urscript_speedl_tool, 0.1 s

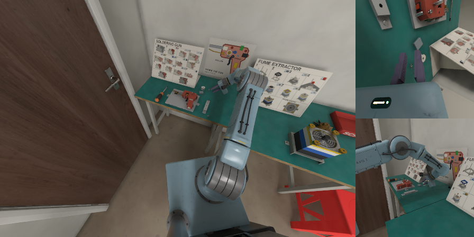R 266 615 705, -78 62 0, -60 -75 27, 17. Head -9 55. Camera 687, 0 82 57, 100 0 0

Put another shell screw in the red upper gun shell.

speedl(in_tool([0.001, -0.003, 0.004, 0.42, 0.22, -1.25]), a=5)
rq_move(195)
set_head([0.00, 0.00])
